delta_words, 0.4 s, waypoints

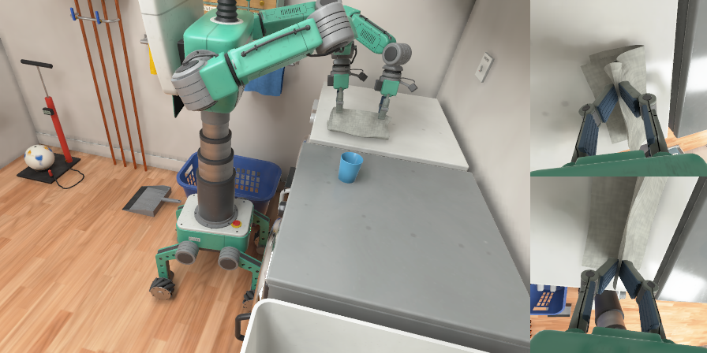R 318 531 1146, 12 97 -22, -17 -20 -97, 4. L 470 530 1117, -2 98 -19, -18 -19 -97, 4. Base. Camera 1455, 5 60 80, 100 -7 0

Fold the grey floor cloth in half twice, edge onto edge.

R right 1 down 13 away 9 tipnear 1 close 4 L right 2 down 13 away 10 tipnear 1 close 4 B500500500
